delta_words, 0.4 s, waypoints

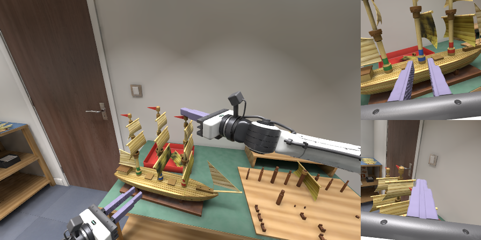R 15 169 465, -66 4 75, 75 -2 66, 0. L -175 475 374, 54 8 84, 84 0 -54, 30. Base. Camera 624, 0 40 92, 100 0 0

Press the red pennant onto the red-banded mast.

R left 7 up 25 away 6 tipnear 5 cw 1 tipright 3 L right 31 down 10 away 66 cw 1 B500500500
